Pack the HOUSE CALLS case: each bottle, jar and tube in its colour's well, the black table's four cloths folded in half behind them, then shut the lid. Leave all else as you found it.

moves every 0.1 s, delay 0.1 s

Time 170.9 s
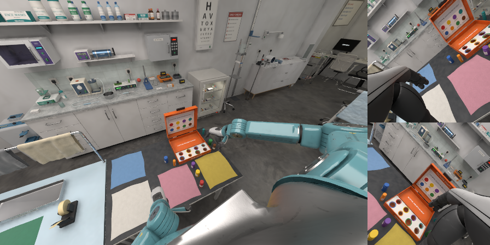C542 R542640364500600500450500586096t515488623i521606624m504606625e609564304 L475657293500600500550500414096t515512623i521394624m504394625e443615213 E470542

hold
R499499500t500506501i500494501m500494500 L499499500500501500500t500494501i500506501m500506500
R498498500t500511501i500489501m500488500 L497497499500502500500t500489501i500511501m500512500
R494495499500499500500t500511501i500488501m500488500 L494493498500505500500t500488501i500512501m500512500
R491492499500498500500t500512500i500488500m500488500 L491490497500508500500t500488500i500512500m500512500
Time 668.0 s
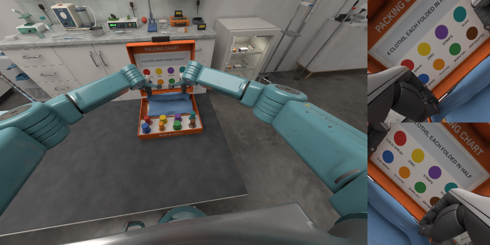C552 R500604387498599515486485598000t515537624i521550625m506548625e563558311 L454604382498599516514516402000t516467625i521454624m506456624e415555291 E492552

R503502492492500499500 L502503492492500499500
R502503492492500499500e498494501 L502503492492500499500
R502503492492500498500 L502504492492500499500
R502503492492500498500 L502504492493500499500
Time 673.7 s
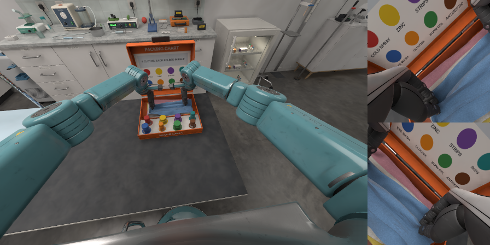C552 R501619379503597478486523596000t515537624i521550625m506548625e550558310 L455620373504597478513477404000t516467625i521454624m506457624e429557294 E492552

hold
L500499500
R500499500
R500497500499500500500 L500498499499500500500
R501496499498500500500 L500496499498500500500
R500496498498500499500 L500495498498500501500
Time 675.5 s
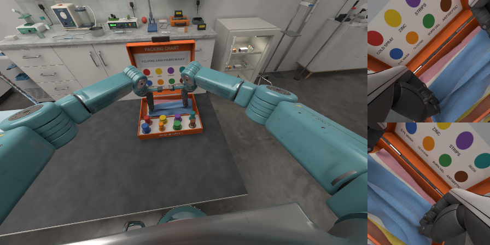C552 R502617374503598478487522597000t515537624i521550625m506548625e557558311 L456617367503598479514478403000t516467625i521454624m506457624e420557292 E492552

L500501499
hold
hold
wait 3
R500499501501500500500 L500499501501500501500
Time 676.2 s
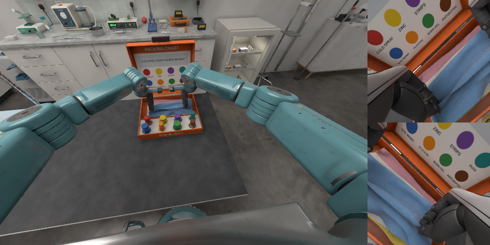C552 R502617373503598479487521597000t515537624i521550625m506548625e558559311 L456617366503598479514479403000t516467625i521454624m506457624e419558291 E492552

R500497502502499501500 L500497502502500501500
R500493503504499501500 L499493504504500500500
R499489505506500501500 L498489506506500500500
R499485508508500501500 L498485508507500501500
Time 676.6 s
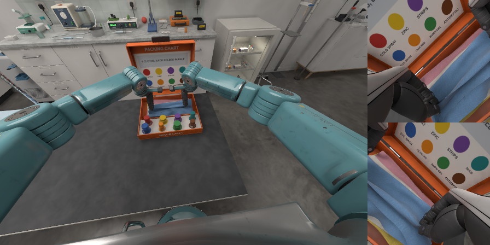C552 R502615375502599483486517598000t515537624i521550625m506548625e559559311 L456615368502599483514483402000t516467625i521454624m506457624e418557291 E492552

R499482509509500501500 L499483510508500501500
R498481511509500501500 L499481512509500501500
R498481512509500501500 L498480512509500502500
R498481511509500501500 L498480511509500502500
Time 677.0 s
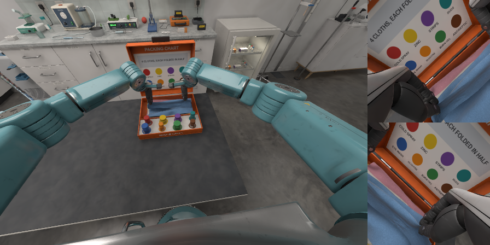C552 R501608379501600496486504599000t515537624i521549625m506548625e562557311 L455608373501600495514495401000t516467625i521454624m506456624e416555291 E492552

R499481509508500501500 L499480510509500501500
R500481506507500501500 L499480506507500501500
R500481503505500501500 L499480502505500501500
R500480498e506489502 L500480497502500500500e494488500
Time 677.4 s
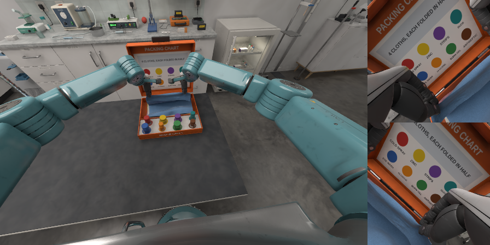C552 R500600383499600507486493599000t515538624i521549625m506548625e564555312 L455599376498600507514507401000t516467625i521454624m506456624e414553291 E492552

R501480494499500500500 L501480494499500500500
R502481490497500500500 L501480490498500500500
R502481488 L502480488498500499500
R501480487498500499500 L502480488497500499500
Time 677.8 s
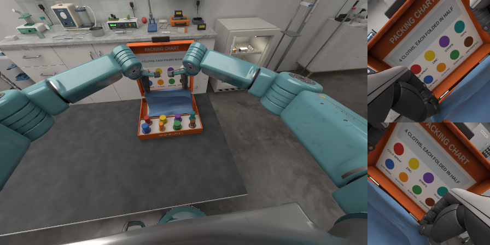C552 R501592380499600506486494599000t515538624i521549625m506548625e566551312 L455591373499600506514506401000t516467625i521454624m506456624e411548291 E492552

R502480488498500499500 L502480488497500500500
R502481488498500500500 L501481487
R502482487498500500500 L502481487498500500500
R502482486498500499500 L502481486
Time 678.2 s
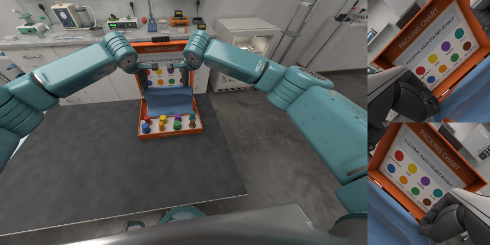C552 R502584375499600504486496599000t515538624i521549625m506548625e569547313 L456582368499600503514504401000t516467625i521454624m506456624e409545290 E492552

R502482486498500499500 L502482486498500500500
R502482487498500500500 L501482487
R502481488498500500500 L502481488498500500500
R502480489e505487500 L502481490
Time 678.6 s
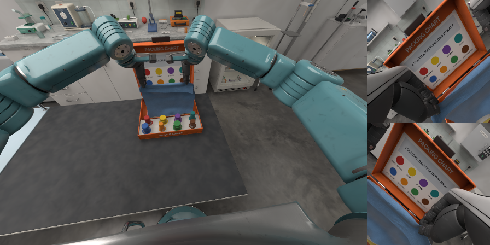C552 R502576369500600501486499599000t515538624i521549625m506548625e571544313 L457575362499600501514502401000t516467625i521454624m506456624e407541289 E492552

R502480490 L502480491e497487499
R501479492 L501479492
R501479493 L501478493
R501478494 L500478494
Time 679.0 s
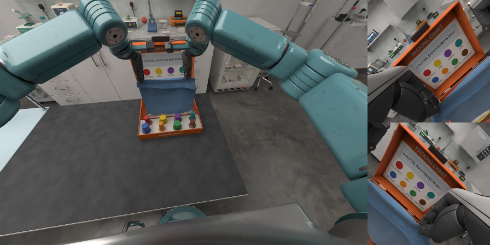C552 R503567365500600501486499599000t515538624i521549625m506548625e572539313 L457566358499600500514501401000t516467625i521454624m506456624e406536289 E492552

R501478495 L501478496
R500481497 L500482497
R500486498 L500485498
R500490499 L500490499
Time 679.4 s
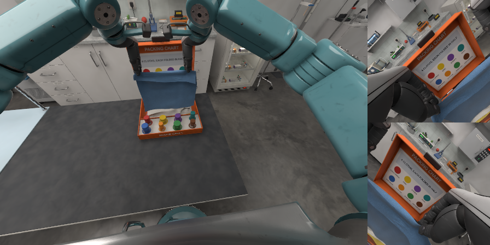C552 R503558363500600501486499599000t515538624i521549625m506548625e572534313 L458557357499600500514500401000t516467625i521454624m506456624e406532289 E492552

R500494500 L501494500
hold
R500499500 L500499500
hold
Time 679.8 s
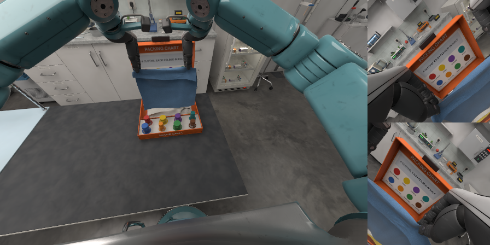C552 R503556363500600500486500599000t515538624i521549625m506548625e571533313 L458555356499600500514500401000t516467625i521454624m506456624e407530289 E492552

hold
hold
hold
B500504500
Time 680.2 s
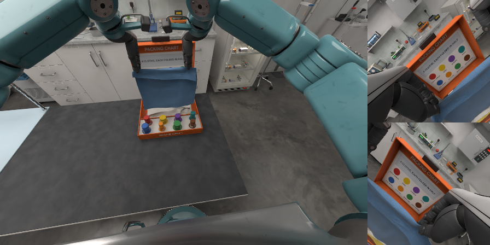C552 R503556363500600501486499599000t515538624i521549625m506548625e571533313 L458555356499600500514500401000t516467625i521454624m506456624e407530289 E492552

B500513500
R499500500 B500524500
L497500500500500499500 B500535500
B500544500
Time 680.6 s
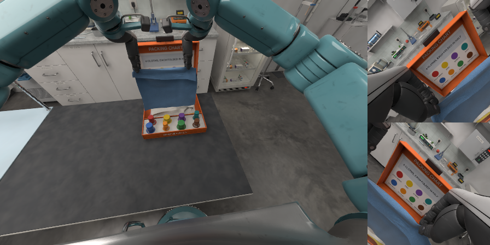C552 R503556363500600500486499599000t515538624i521549625m506548625e573533313 L458555356499600500514500401000t516467625i521454624m506456624e408530289 E492552

B500552500
B500558500
B500562500
B500565500
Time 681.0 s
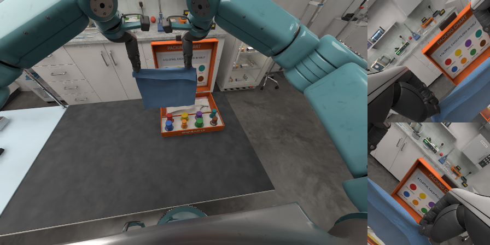C552 R503556363500600500486499599000t515538624i521549625m506548625e575533313 L458555356500600500514500401000t516467625i521454624m506456624e410530289 E492552

B500565500
B500564500
B500560500
B500554500
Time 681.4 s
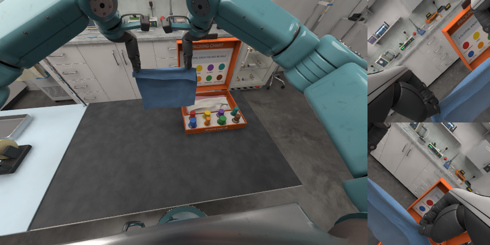C552 R503556363500600501486499599000t515538624i521549625m506548625e575533313 L458555356500600500514500401000t516467625i521454624m506456624e410530289 E492552

B500547500
B500538500
B500528500
B500518500
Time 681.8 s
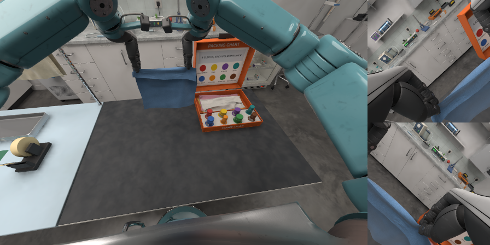C552 R504556363500600501486499599000t515538624i521549625m506548625e573533313 L458555356500600500514500401000t516467625i521454624m506456624e409530289 E492552

hold
hold
hold
hold
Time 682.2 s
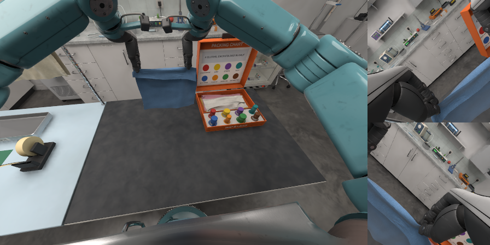C552 R503556363500600501486499599000t515538624i521549625m506548625e571533313 L458555356500600500514500401000t516467625i521454624m506456624e406530289 E492552

hold
hold
hold
hold
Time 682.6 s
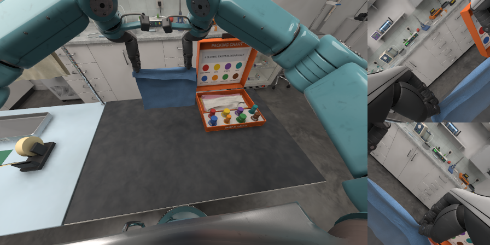C552 R503556363500600501486499599000t515538624i521549625m506548625e571533313 L458555356500600500514500401000t516467625i521454624m506456624e407530289 E492552

hold
hold
hold
hold
hold
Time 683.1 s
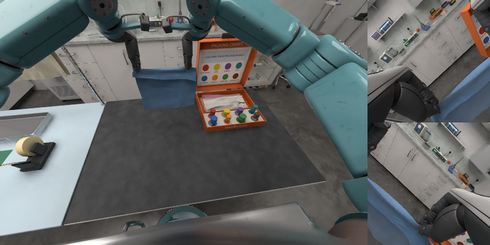C552 R503556363500600501486499599000t515538624i521549625m506548625e571533313 L458555356500600500514500401000t516467625i521454624m506456624e407530289 E492552

R500501501 L500501501
R500503503 L500503503
R499506505 L499507506
R499509507 L498510508
R499513510 L498514510
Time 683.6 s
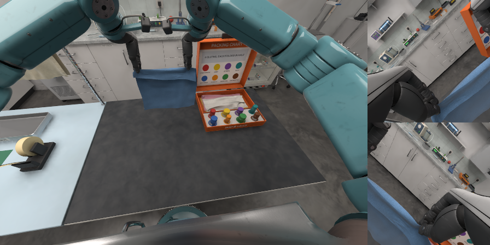C552 R503557364500600501486499599000t515538624i521549625m506548625e571534313 L458556358500600500514500401000t516467625i521454624m506456624e407531289 E492552

R498516512 L498517512
R498518512 L498518513
R498518512500500500500 L498518512
R499520512 L498519511
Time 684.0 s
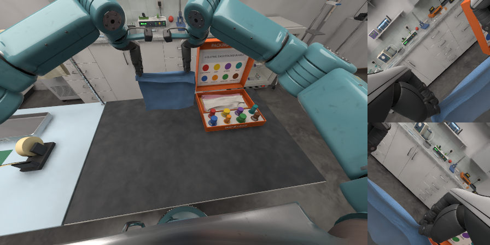C552 R503563368500600500486500599000t515538624i521549625m506548625e569537313 L457563363500600500514500401000t516467625i521454624m506456624e408534290 E492552

R499520512 L498520511
R499520509 L499521510
R499520505 L499521506
R500521500 L500521500
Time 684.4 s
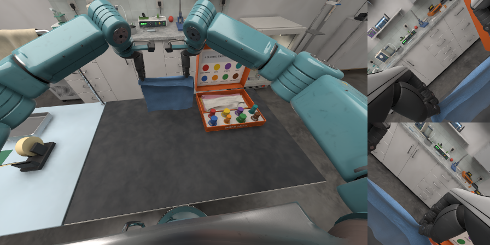C552 R502572373500600500486500599000t515538624i521549625m506548625e568541313 L456571367500600500514500401000t516467625i521454624m506456624e410539291 E492552

R501521494 L500520494
R502520490499500500500 L501519490499500500500
R502518488e508507498 L502518488e493506496
R502517487498500500500 L502517487498500499500
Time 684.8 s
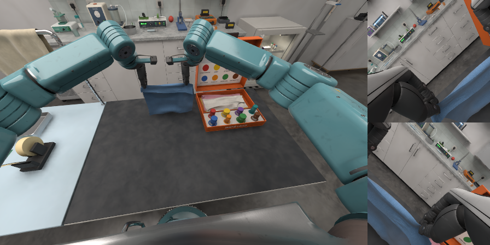C552 R502581371500600500486500599000t515538624i521549625m506548625e570546313 L456580365500600500514500401000t516467625i521454624m506456624e408543290 E492552

R502516485497500500500 L502516485497500499500
R502515484497500499500 L502516484
R503515483497500499500 L502515483498500500500
R503515483497500500500 L502515483497500500500
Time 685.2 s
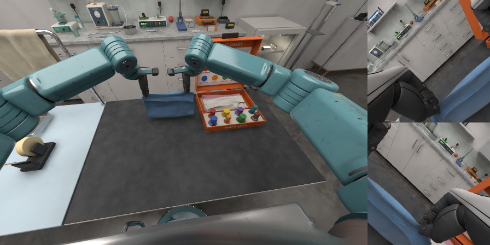C552 R503588365501600497486503599000t515538624i521549625m506548625e573549312 L457587359500600497514497401000t516467625i521454624m506457624e406546288 E492552

R503515483497500500500 L502515483496500499500
R503515485496500499500 L502516484496500499500
R502515485496500499500 L502515485495500499500
R502516485495500499500 L502516485495500500500
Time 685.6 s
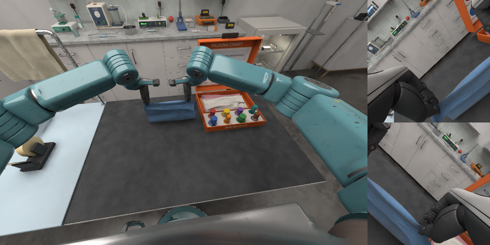C552 R504594358501600492486508599000t515538624i521549625m506548625e575553310 L458593352501600492514492401000t516467625i521454624m506457624e403550286 E492552

R502517486495500499500 L502516486495500500500
R502517486495500499500 L502516486495500499500
R502516485494500500500 L502516485494500499500
R502516485494500500500e504504498 L502516485494500499500
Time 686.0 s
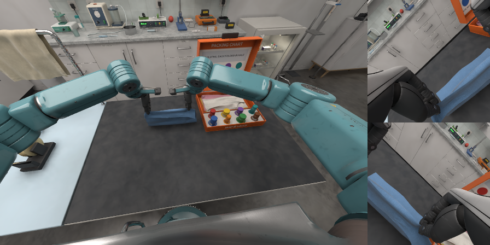C552 R505601351502599485486515598000t515538624i521549625m506548625e577556309 L459600345502599485514485402000t516467625i521454624m506457624e402554285 E492552

R503516485494500499500 L502516485494500499500
R502515485493500499500 L502516485493500499500e499504498
R502516485492500499500 L502516485492500499500
R502517485492500499500 L502516485492500499500
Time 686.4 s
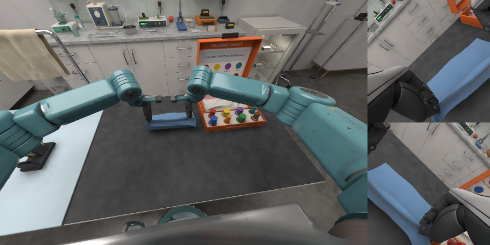C552 R506608345503597476486524596000t515538624i521549625m506548625e578559308 L460607339504597476514476404000t516467625i521454624m506457624e402556284 E492552

R502517484492500498500 L502516484492500499500
R502514484492500498500 L502514484492500499500
R503512483491500499500 L502512484492500499500
R503509482492500499500 L503511482492500499500
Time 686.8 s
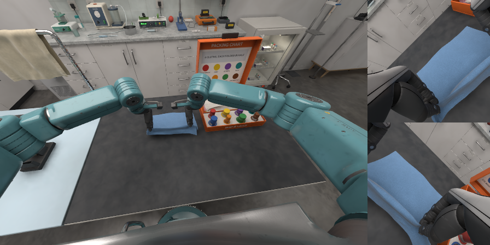C552 R507614337505594465487535593000t515538624i521549625m506548625e578562307 L461613332505594465514465407000t516467625i521454624m506457624e402559283 E492552

R503507482493500499500 L503509481493500499500
R503506480494500499500 L503507480493500499500
R503505480494500499500 L503506480494500499500
R503506479495500499500 L503507479495500499500
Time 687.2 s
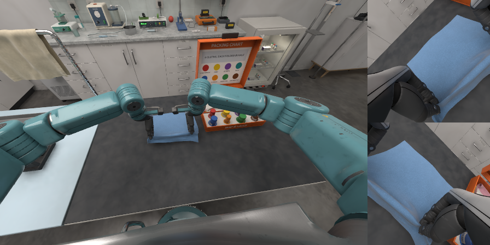C552 R508618329506589456488545588000t515538624i521549625m506548625e579564306 L462617323506589455513455412000t516467625i521454624m506457624e402562282 E492552

R503508480496500500500 L503509479496500499500
R502509486 L502509486
R501509494 L501509495e499501499
R500508500 L500508500
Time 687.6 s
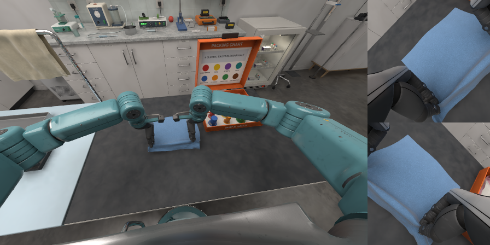C552 R509620321507587451488550586000t515538624i521549625m506548625e580567304 L464620315507587451512450414000t516467625i521454624m506457624e400565280 E492552

R500506502 L499506502
hold
hold
hold
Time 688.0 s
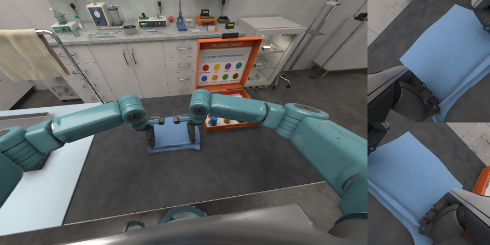C552 R509623321507587451488550586000t515538624i521549625m506548625e580568304 L464623315507587451512450414000t516467625i521454624m506457624e400565280 E492552

hold
hold
L501501500
hold
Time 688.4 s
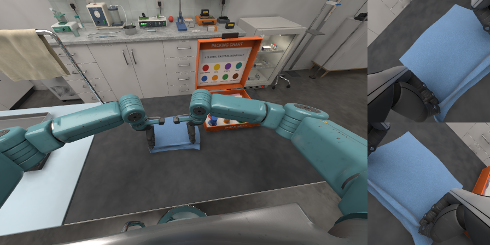C552 R509623321507587451488550586000t515538624i521549625m506548625e580568304 L464623315507587451512450414000t516467625i521454624m506457624e400565280 E492552

hold
hold
L500500500501500500500
R500501500502500500500 L500500500502500501500
R500501500504500500500 L499500500503500501500
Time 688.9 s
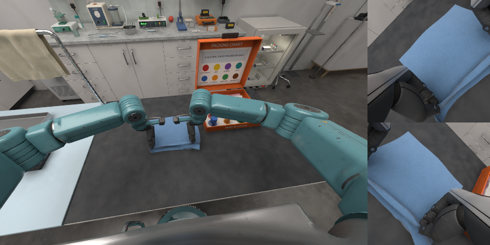C552 R509623321507587451488550586000t515538624i521549625m506548625e580568304 L464623316507587451513451414000t516467625i521454624m506457624e400565280 E492552

R500500500505500500500 L499499500505500501500
R500500500507500501500 L499500500507500501500
R500501500508500501500 L500501500508500501500
R501501500509500501500e506499499 L500501500509500501500
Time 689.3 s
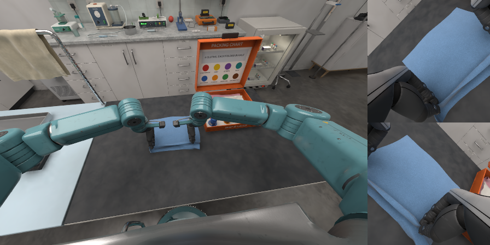C552 R509623322506591459487541590000t515538624i521549625m506548625e581568303 L464623316506591459513458410000t516467625i521454624m506457624e399565279 E492552

R501501500509500501500 L500500500510500502500
R500501500509499501500 L499501500510500502500
R500501500509499501500 L499501500509500501500
R500502500510500501500 L500501500509501501500
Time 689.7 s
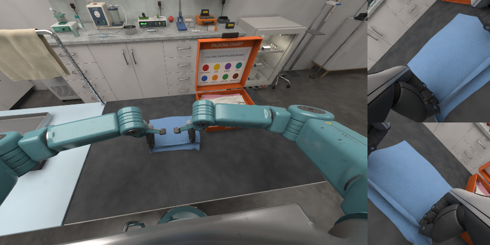C552 R509624322505596471486529595000t515538624i521549625m506548625e584568303 L463624316504596472514472405000t516467625i521454624m506457624e398566277 E492552

R501502500510500501500 L500501500509501502500
R501502500509500501500 L500502500509500502500
R500502500509500502500 L500502500509500501500
R500503499509500502500 L499502500509500501500
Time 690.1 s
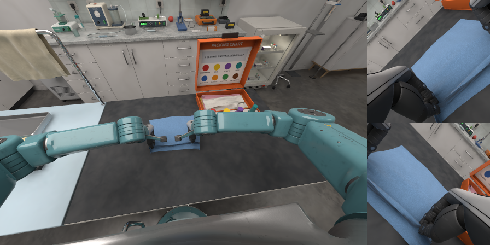C552 R509624323503599485486515598000t515538624i521549625m506548625e585570301 L463624317502599485514485402000t516467625i521454624m506457624e397567276 E492552

R500503499509500501500 L499503499509500501500
R500503499507500501500 L500504499508500501500e499502498
R500503500506500501500 L500504499506500501500
R501502500504500500500 L500503499504500501500
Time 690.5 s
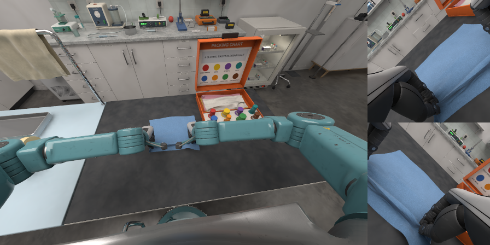C552 R509625323501600497485503599000t515538624i521549625m506548625e586572300 L463625317500600497514497401000t516467625i521454624m506456624e396569274 E492552

R501502500502500500500 L499503499502500501500
R501502501501500500500 L499504500501500501500
hold
hold
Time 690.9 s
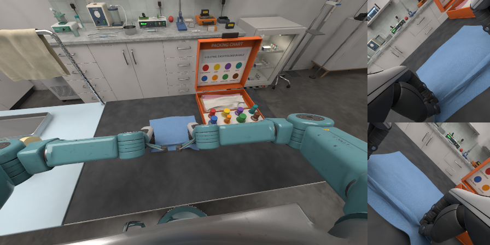C552 R509625323500600500485500599000t515538624i521549625m506548625e586573299 L463625317500600501514501401000t516467625i521454624m506456624e396569274 E492552

hold
R500501500
R500502500
hold
R500503501
hold
L499504500
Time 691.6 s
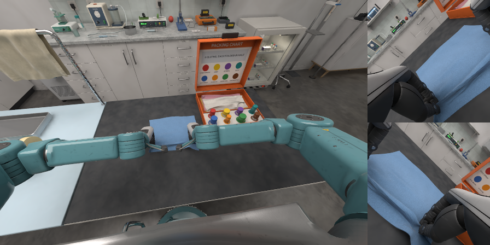C552 R509626323500600500485500599000t515538624i521549625m506548625e586573299 L463625317500600501514501401000t516467625i521454624m506456624e396569274 E492552

hold
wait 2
R501502499t503526488i498484492m499494496 L499503499t502472488i498514492m499505496
R501502498t501505497i500504500m498509500 L500503498t500491496i500495500m499489501
R501503497t500481501i500526502m499524502 L500503497t499515500i500472502m500472502
